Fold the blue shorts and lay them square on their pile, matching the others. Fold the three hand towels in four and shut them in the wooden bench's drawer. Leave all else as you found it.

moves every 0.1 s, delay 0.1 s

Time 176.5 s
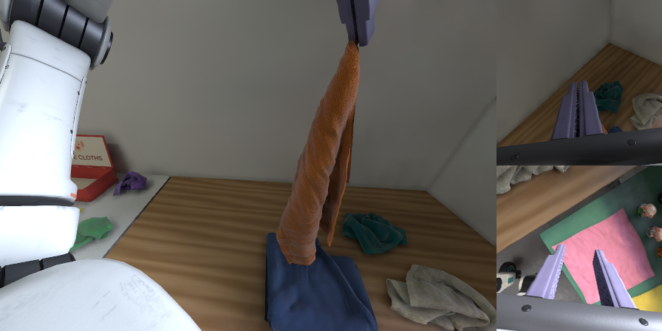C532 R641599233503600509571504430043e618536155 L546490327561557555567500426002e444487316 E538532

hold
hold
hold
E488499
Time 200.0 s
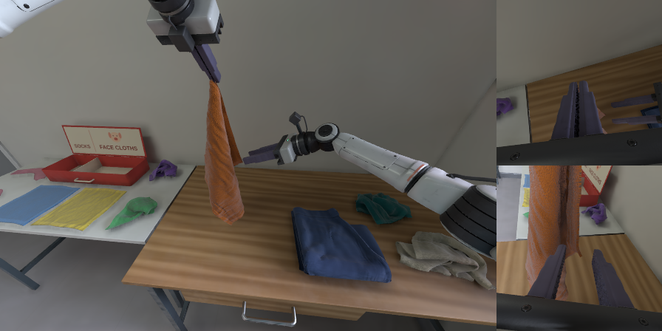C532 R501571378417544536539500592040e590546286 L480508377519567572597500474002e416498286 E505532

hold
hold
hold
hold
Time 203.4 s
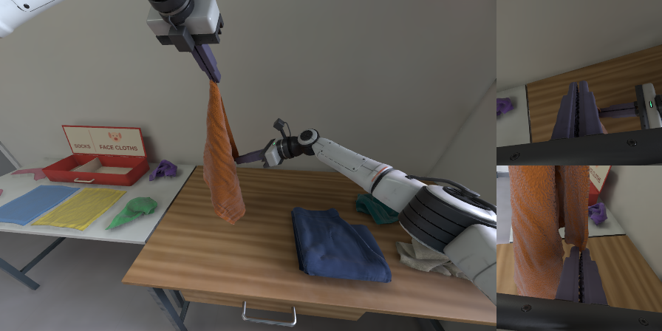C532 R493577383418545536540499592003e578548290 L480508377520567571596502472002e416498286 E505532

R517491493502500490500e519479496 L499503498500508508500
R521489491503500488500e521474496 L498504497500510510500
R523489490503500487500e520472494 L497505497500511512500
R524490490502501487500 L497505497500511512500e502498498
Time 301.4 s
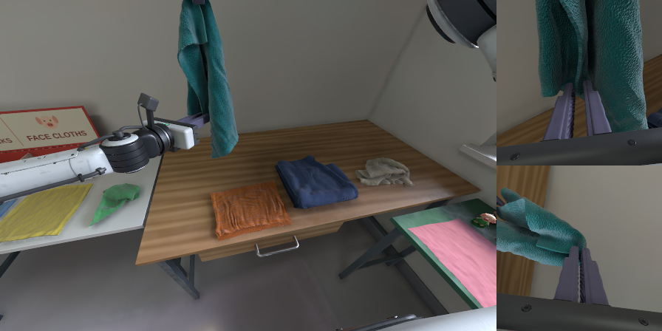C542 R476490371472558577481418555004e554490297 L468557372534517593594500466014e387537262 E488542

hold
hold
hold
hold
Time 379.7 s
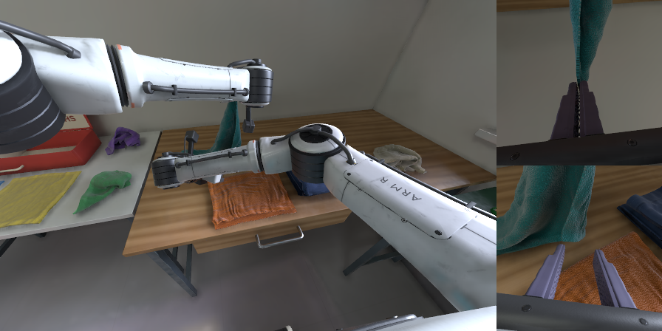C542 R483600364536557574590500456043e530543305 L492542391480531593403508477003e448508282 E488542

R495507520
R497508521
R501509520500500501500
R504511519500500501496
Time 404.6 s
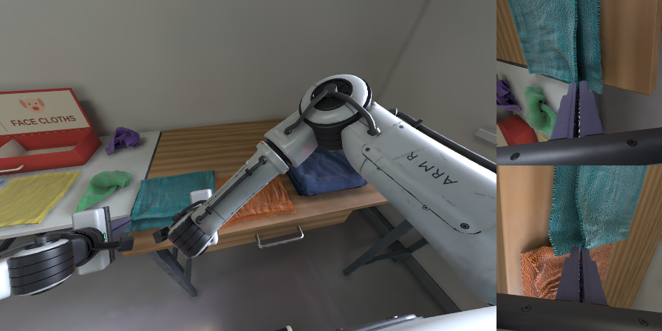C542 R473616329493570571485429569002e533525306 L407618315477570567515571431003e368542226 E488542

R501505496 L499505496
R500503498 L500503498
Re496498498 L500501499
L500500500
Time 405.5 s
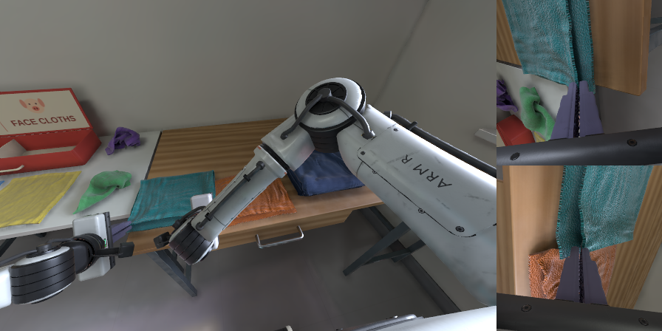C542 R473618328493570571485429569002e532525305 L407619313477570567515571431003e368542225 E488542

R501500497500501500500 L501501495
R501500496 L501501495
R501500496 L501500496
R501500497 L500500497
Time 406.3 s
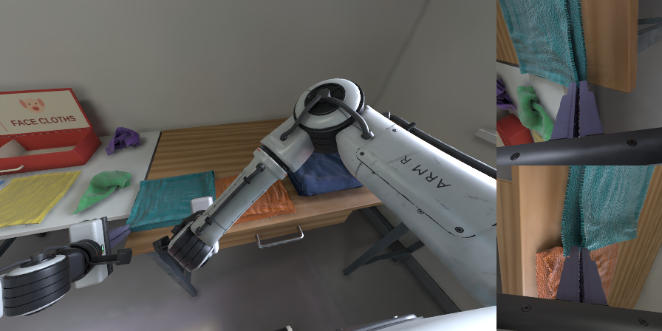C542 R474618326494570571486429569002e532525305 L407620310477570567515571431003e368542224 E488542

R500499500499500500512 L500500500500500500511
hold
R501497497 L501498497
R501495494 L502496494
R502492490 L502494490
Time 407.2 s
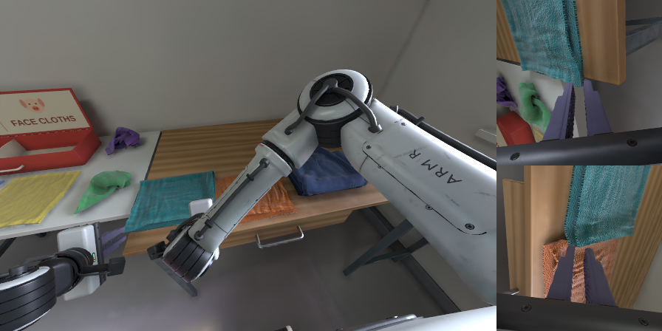C542 R476611319494571570486430570014e532521305 L409614303477570567515571431014e367541216 E488542

R503475489 L501490495
R502484494
hold
hold
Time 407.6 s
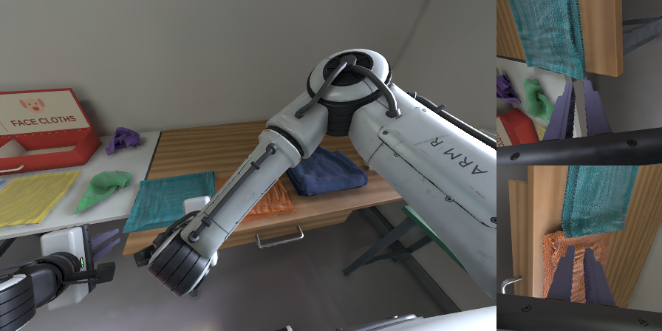C542 R477603315494571570486430570014e534517304 L410610301477570567515571431014e367540215 E488542

hold
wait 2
R499501500
hold
hold
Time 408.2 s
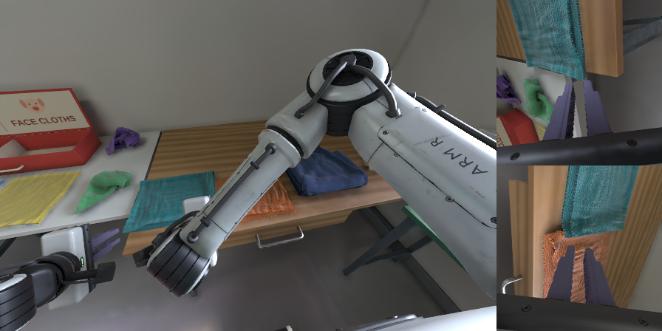C542 R476603315494571570486430570014e533517304 L410610301477570567515571431014e367540215 E488542

hold
R500498500e498494498 L500498500
R500492500e497489498 L500492500e500490499
R500484500e499483499 L500483500e500481499
R500477500e500479500 L500477500e500477498
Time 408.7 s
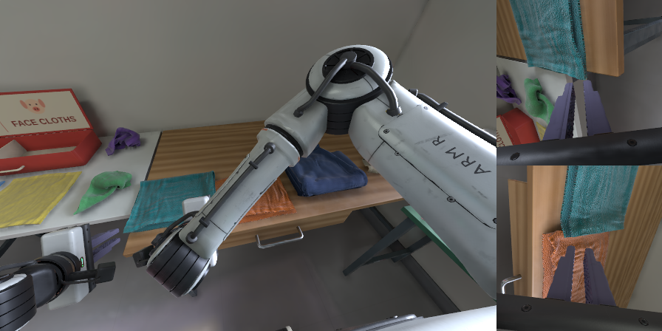C542 R476604315494571570485430569014e533515304 L410611301477570567515571431014e367539215 E488542

R500473500e501476500 L500474500e500476497
R500473500e501475500 L500474500e500475497
R500476500e500477500 L500475500e500476498
R500478500e499478500 L500478500500500500500e500477499
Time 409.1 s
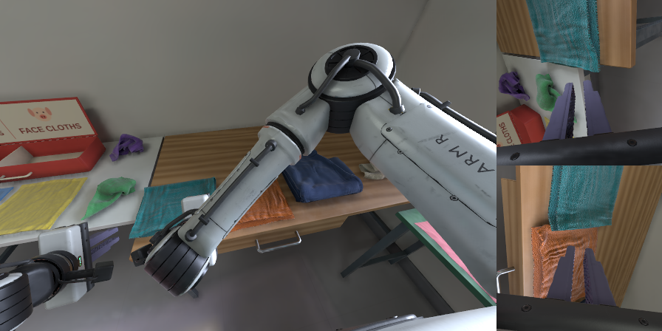C542 R476602315494571570486430569014e533514304 L409609301477570567515571431014e367538214 E488542

R500483500e497481500 L500483500e500478501
R500491500e497489500 L500491500e499485503
R500498500 L500498500
hold
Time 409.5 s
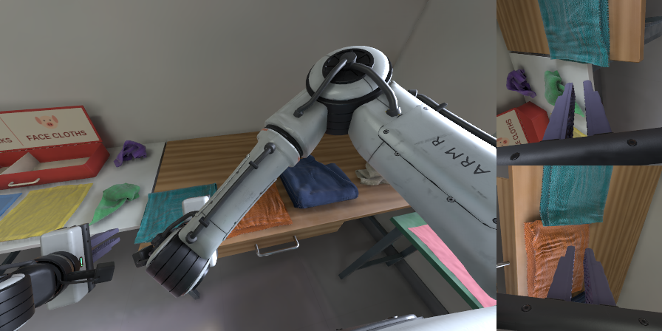C541 R476604315494571570485430570014e533517304 L410611301477570567515571431014e367540215 E488542

hold
hold
R502499500 L500499501500500499500
R510500500498500500500 L501499504500498497500
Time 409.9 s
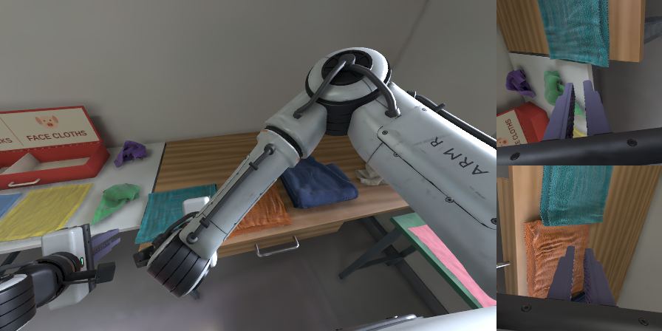C542 R476604315494571570486430570014e533517304 L410611301477570567515571431014e367540214 E488542

R520501500496500499505 L502499508499495495505
R531502501494500499500 L504498513499492492500
R539503501493499500508 L505497516499490490508
R542503501492499500500 L506497518498490490500
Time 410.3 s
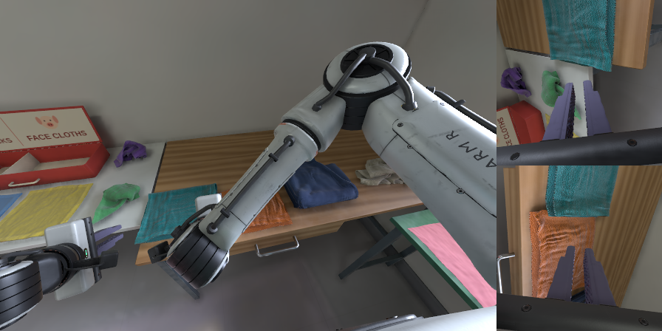C542 R487604315494575565485435574016e547515308 L411610305478573565528568432016e367539221 E488542

R542503501492500499503e550490504 L506497518498490490503
R542503500492500499500e549489499 L506497518499490489500
R542503499491499499504e552493495 L506497518499490489504
R541503498491499499500 L506498519499489489500
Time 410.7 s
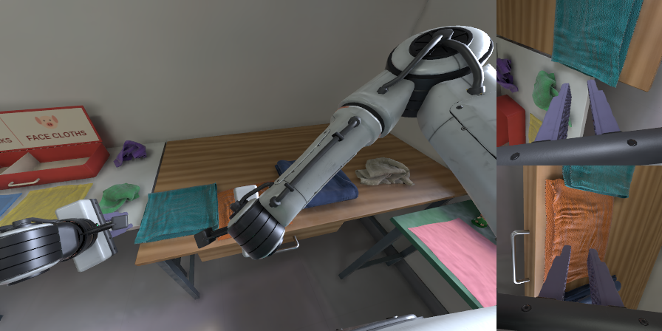C542 R505605315494583556484444581030e570511308 L413609313481578559548560437030e369538229 E488542

R540505497491499499500 L506499520498488488500
R536510496492500499500 L506500520498488488500
R533516495493500499503 L506500521499489488505
R529524495494500499500e536523493 L505502521499489488500
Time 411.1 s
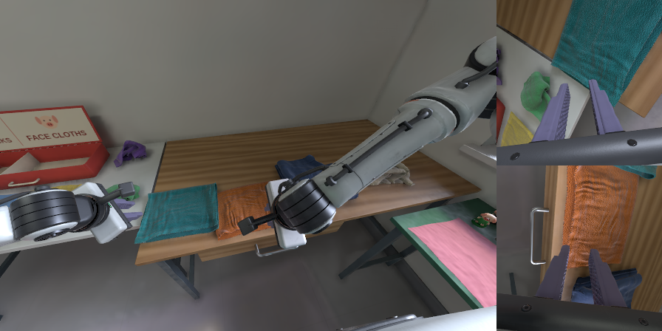C542 R522609313494589545482455587033e590512303 L416608322485583554569548445035e371538237 E488542

R526531495494500499500e534536494 L505502521499490489500
R523536496495500499500e531541493 L505502519499491490500
R520538496496499499500e528543490 L505503517499491491503
R518538496496499500500e524540488 L504502517499491491500e506500513
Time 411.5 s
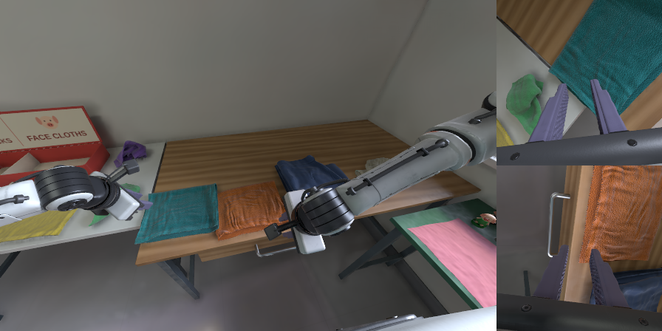C542 R533623311494593537481463591033e604530299 L418609331491586550583534456038e374539243 E488542

R517538496495500500503e520532487 L504501517499491491500
R518538496495500500500e516529486 L504501517499492492500
R518537496496500500500e513524487 L504503516499492492500
R515529497497500500500e509514491 L503502513500493493500
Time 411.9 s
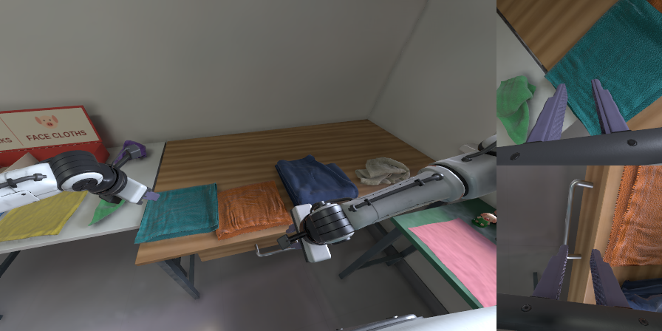C542 R540640309494595530480469593036e612542294 L420610338496588548592522467038e377539248 E488542

R510519498498499500500e506510493 L502502509500495495503
R505508499499500500500e505506495 L501500505
Re501503498 L501499502500500499500
R500500500
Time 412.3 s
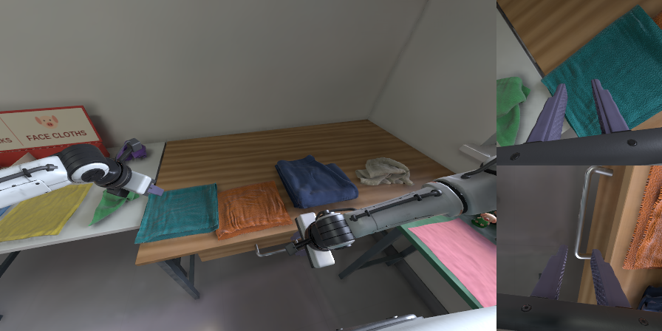C542 R544647309494596528480472594036e613545292 L421611342498588547595516473040e378540250 E488542

hold
hold
hold
R499508502
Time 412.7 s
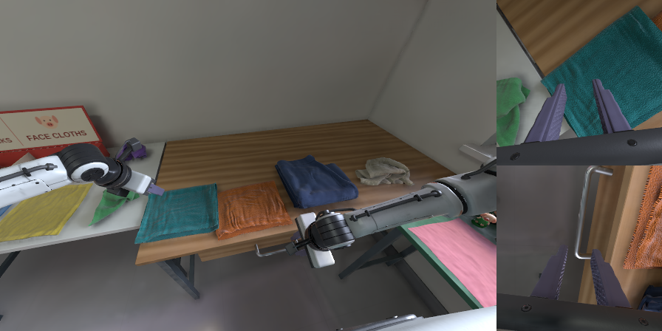C542 R544647309494596528480472594036e613545292 L421611342499588547595516473041e378540250 E488542

R498517505
R497526507
R496532508500499500497
R495534509
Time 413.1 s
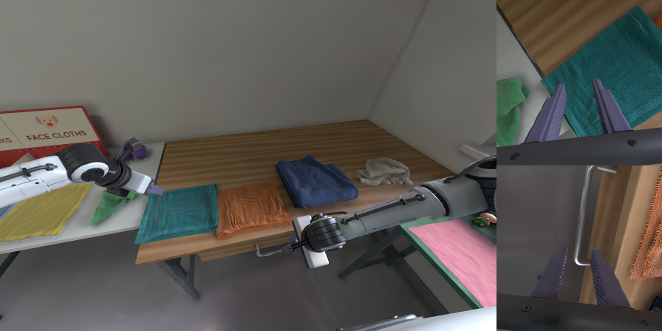C542 R543657311495596527480472594036e609551294 L421611342499588547595516473041e378540250 E488542

R496533509
R497526507
R498518505
R499509503
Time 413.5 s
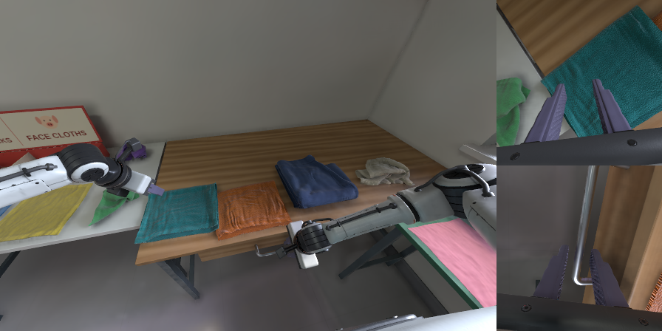C542 R542669315495596527479472594033e604557296 L421611342499588547595516473041e378540250 E488542

hold
hold
R500499500499500500467
hold
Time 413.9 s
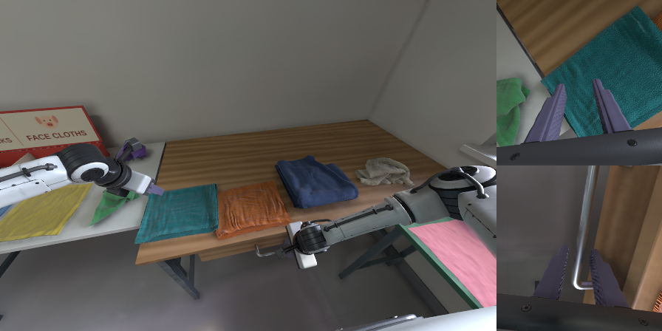C542 R542670315494596527480473594033e604558296 L421611342499588547595516473041e378540250 E488542

hold
hold
hold
hold
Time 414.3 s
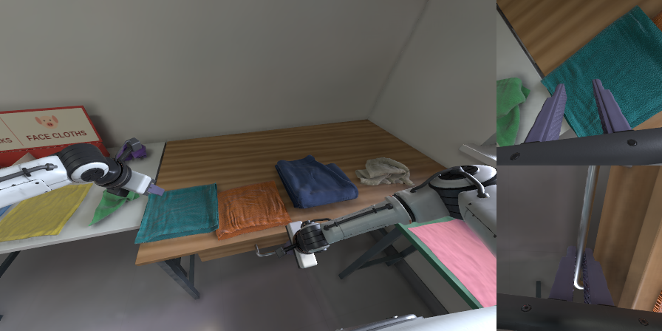C542 R542670315494596526479473594012e604557296 L421611342499588547595516473041e378540250 E488542

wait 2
R500500497
R501500493499500500500e500498501
R502500487498500500500
R504500480497501499500
R505500474496501499500 L500499499
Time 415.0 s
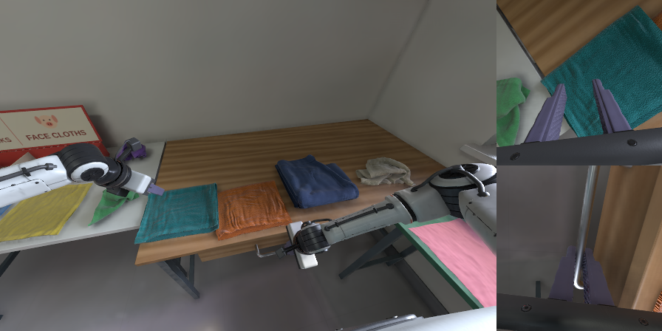C542 R542669312495596526480474594012e604557295 L421610341499588547595516473041e378540249 E488542

R505500473495500499500
R504500477495500499500
R504500481
R503500484
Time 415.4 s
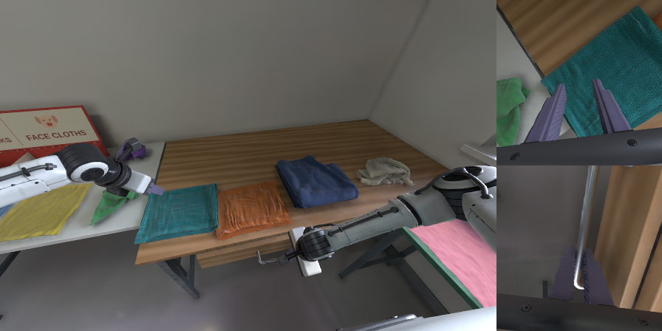C542 R543669307495597523479476595012e605557295 L421610341499588547595516473041e378540249 E488542

R502500487497501500500
hold
hold
R503500484496501500500
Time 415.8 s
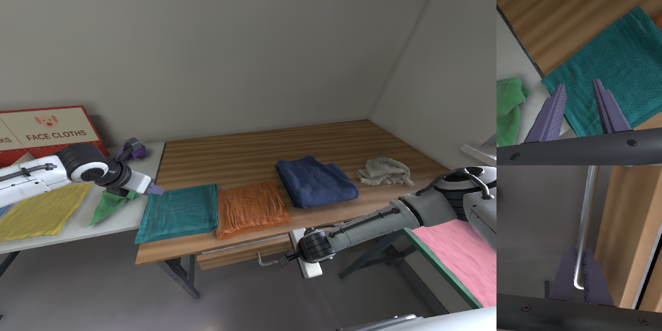C542 R543670307495597523479477595012e605557295 L421611342499588547595516473041e378540249 E488542

R505500477494501499500e506502495
R506500469493501499500e509505491
R507501464492501499500e508504492
R508501462491501499500e506502494
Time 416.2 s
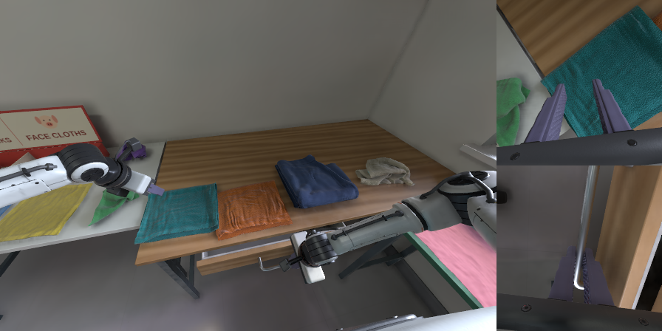C542 R545670299497598517479483596012e607559292 L421611342499588547595516473041e378540250 E488542

R508501461490501499500
R508501461490501498500
R508501461490501499500
R508501461490501499500
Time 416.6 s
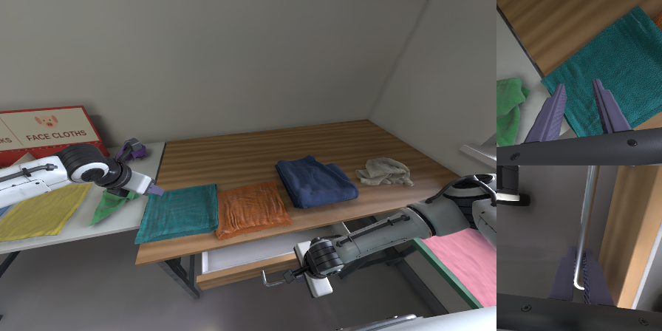C542 R547670288499600507479493597012e609559291 L421611342499588547595516473041e378540250 E488542

R508501461490501498500
R508501461490501498500
R508501460490501498500
R508501460490501498500e508508490
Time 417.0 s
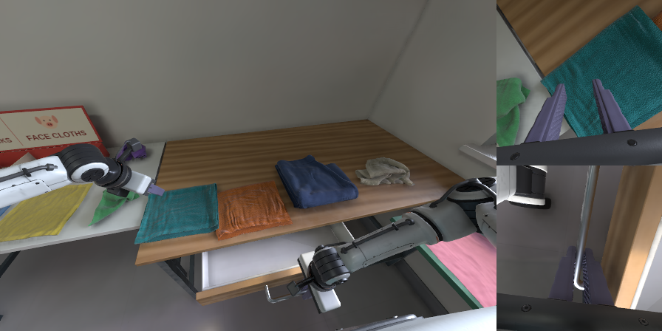C542 R550670275501600496479504598012e610560290 L421611342499588547595516473041e378540250 E488542

R508502460490501499500
R508502461490501499500
R508502461490501498500
R507502467491501498500
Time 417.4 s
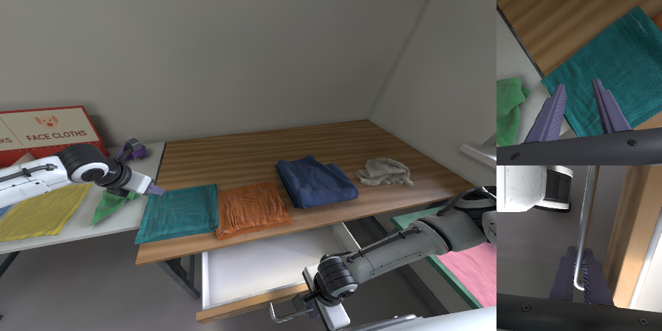C542 R552670265503599488479513597012e612562287 L421611342499588547595516473041e378540250 E488542

R505501473493501499500
R504501481495501499500
hold
hold
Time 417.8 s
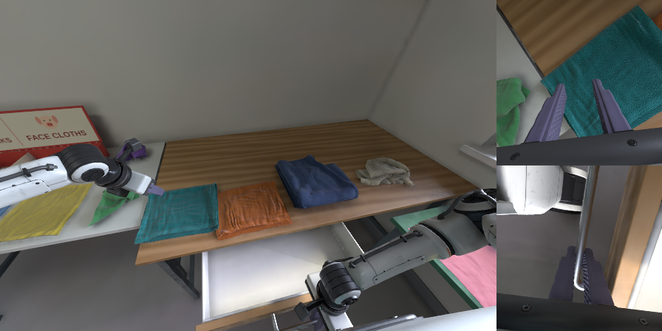C542 R553669261504599484479517596012e613563286 L421611342499588547595516473041e378540250 E488542

hold
R502501489497501500520
hold
hold
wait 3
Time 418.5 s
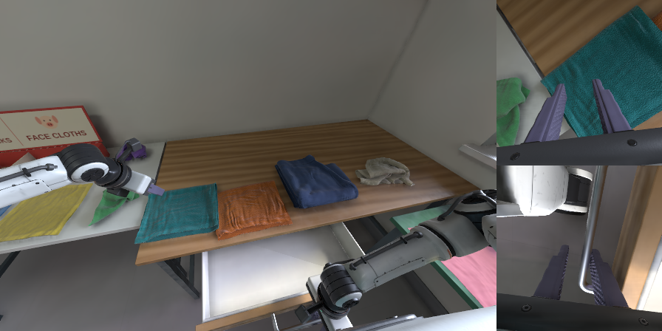C541 R553670258504598482480519596032e613563286 L421611342499588547595516473041e378540250 E488542

hold
hold
hold
R500492501499500500500 L500501502499503503500
R500482502498500499500 L500502505499507506500
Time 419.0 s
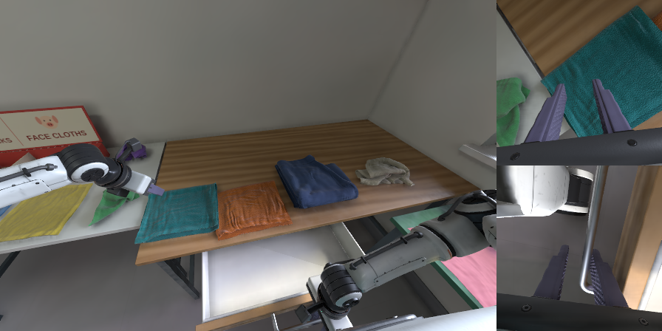C542 R554669258504598481480519596032e613562286 L421611342498588547595516472041e378540250 E488542

R499473504497500499500 L501502507498511508500
R499467505497500499500 L501503508498514510500
R498466506497500499500 L501503509498516511500
R497469509e503482504 L501503509498516511500
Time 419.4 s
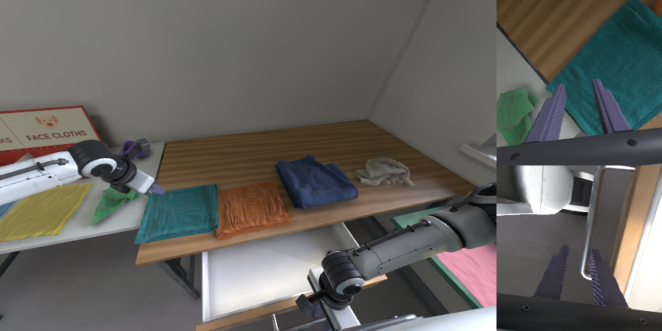C542 R553657260505597477480524595032e616555287 L421612345495589545585527455041e381539255 E488542

R496471510 L501503510498515510500
R495473510500500500503 L501503510499515510500
R492476511 L501503510499516510500
R489478513 L502503509498516510500
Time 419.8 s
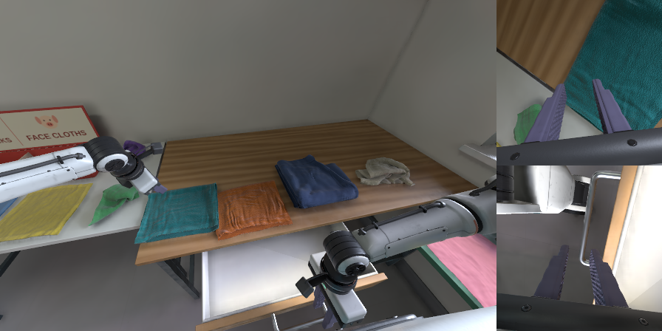C542 R551644265505597476480524595032e617549288 L422613349492589545567538436041e385538260 E488542

R486481516502500501500 L502503509498516509500
R485483518505500502500 L502503508498517508500
R483483520506500502500 L502504507497517508500
R481483522505500503500 L501503507497517508500e507495508
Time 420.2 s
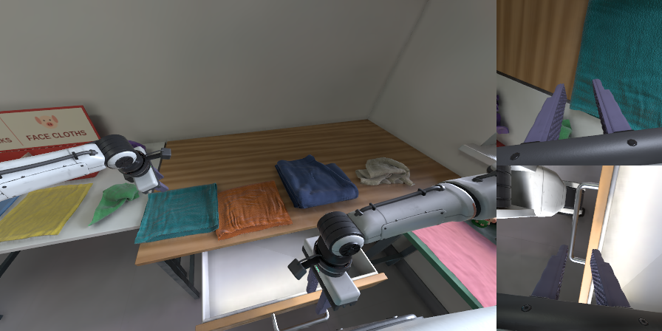C541 R544635273503598482480518596035e614546292 L423615353491590543540543419041e388538263 E488542

R479485523505500503500 L502503507498517508500
R478485523505500503503e486491512 L503503507498517507500
R477486523505500503500e486491512 L502503506497517507500
R475488524505500503504e483492513 L502504506497517508503
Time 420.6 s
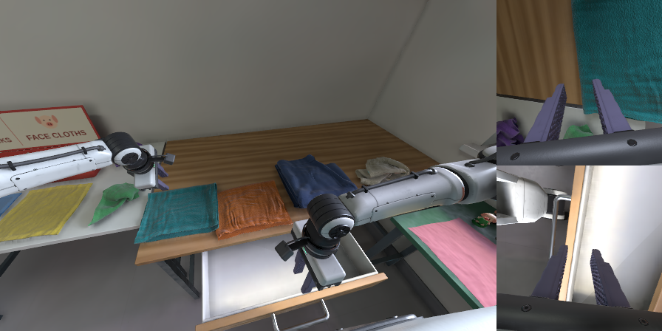C542 R536629282499599489479511597035e608542296 L423616356492590542516543411041e391537266 E488542

R474489524506500503500e481494513 L502504506498517508500
R473490523506501503500e480497512 L502503507498517508500
R471492521505501503500 L502504506497517508500
R470495520505500503500 L502505505497517508500
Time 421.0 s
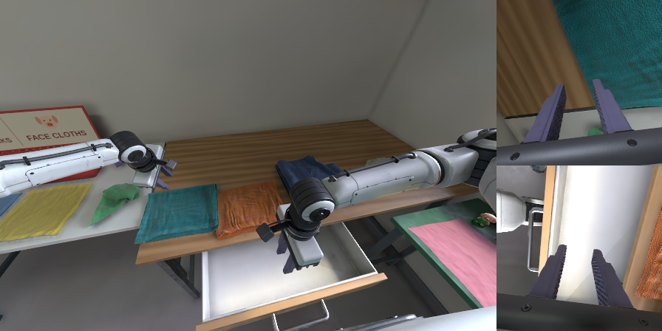C541 R524625292495600497480502598039e599541302 L424618359491591541487540409044e394537269 E488542

R467497519505500503500 L502505506498517507500
R465499517504500503503 L502505506498517507500
R462501515502500503500 L503505505498518507500
R460502514501500503500 L503506505498518507500
